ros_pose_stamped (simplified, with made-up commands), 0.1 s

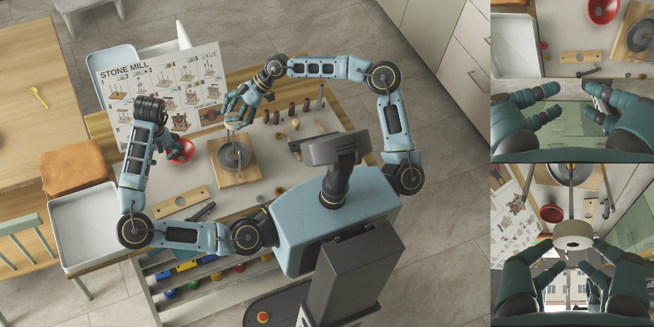R 488 111 271, 0 68 -73, -100 0 0, 52, tips 19 -33 131, 19 35 131, -19 17 128, -19 -17 128. L 401 361 300, 0 0 -100, 0 -100 0, 28, tips 19 23 110, 19 -22 109, -19 -22 109, -19 22 109. Base. Camera -529 487 1649, 51 -21 -83, -38 -92 1
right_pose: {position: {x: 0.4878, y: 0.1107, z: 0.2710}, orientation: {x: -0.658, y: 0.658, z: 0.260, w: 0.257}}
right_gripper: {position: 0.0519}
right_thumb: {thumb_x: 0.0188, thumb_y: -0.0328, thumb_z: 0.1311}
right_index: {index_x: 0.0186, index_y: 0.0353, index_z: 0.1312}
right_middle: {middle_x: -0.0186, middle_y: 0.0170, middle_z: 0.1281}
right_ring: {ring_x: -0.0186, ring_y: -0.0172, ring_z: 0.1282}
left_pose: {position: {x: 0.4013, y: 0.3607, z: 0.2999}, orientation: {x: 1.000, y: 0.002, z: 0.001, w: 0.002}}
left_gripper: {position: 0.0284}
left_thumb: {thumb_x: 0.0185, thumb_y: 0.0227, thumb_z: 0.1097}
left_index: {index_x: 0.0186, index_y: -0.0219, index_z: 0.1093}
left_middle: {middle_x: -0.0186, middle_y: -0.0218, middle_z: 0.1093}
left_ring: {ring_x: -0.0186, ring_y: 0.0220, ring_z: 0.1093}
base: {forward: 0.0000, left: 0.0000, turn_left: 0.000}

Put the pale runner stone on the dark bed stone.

right_pose: {position: {x: 0.4894, y: 0.1099, z: 0.2428}, orientation: {x: -0.658, y: 0.658, z: 0.260, w: 0.257}}
right_gripper: {position: 0.0373}
right_thumb: {thumb_x: 0.0188, thumb_y: -0.0223, thumb_z: 0.1296}
right_index: {index_x: 0.0196, index_y: 0.0178, index_z: 0.1282}
right_middle: {middle_x: -0.0186, middle_y: 0.0172, middle_z: 0.1286}
right_ring: {ring_x: -0.0186, ring_y: -0.0170, ring_z: 0.1288}
left_pose: {position: {x: 0.4013, y: 0.3605, z: 0.2999}, orientation: {x: 1.000, y: 0.002, z: 0.001, w: 0.001}}
left_gripper: {position: 0.0290}
left_index: {index_x: 0.0186, index_y: -0.0219, index_z: 0.1092}
left_middle: {middle_x: -0.0186, middle_y: -0.0212, middle_z: 0.1092}
left_ring: {ring_x: -0.0186, ring_y: 0.0217, ring_z: 0.1091}
base: {forward: 0.0000, left: 0.0001, turn_left: 0.000}
